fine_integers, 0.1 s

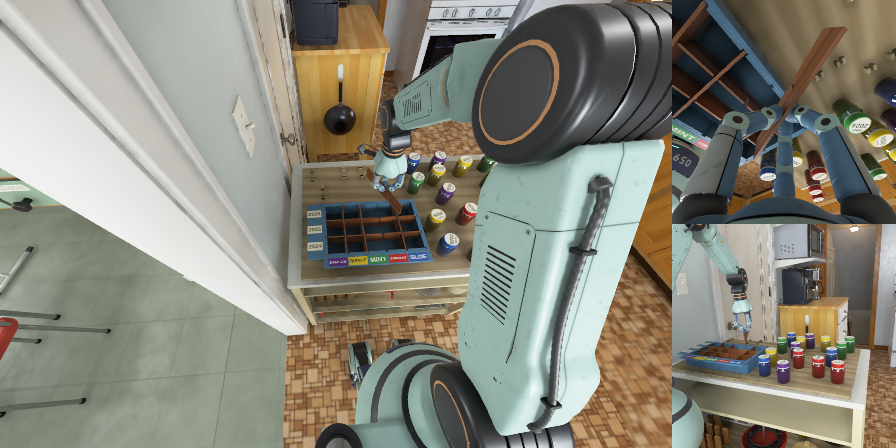R 507 15 143, 6 -6 -100, 42 -90 8, 0, tips 0 -9 146, 5 4 145, -5 4 145. Base. Head -4 58. Camera 41 205 684, 53 -4 -85, -7 -100 0
50686,1486,14317,29936,6648,644,0,0,-923,14614,494,421,14549,-467,437,14530,0,0,0,-713,10116

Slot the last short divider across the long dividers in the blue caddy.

47684,1891,14316,30363,4283,425,4008,0,2102,12390,-2769,-1587,11283,2785,-1580,11274,2,-7,0,-729,10098
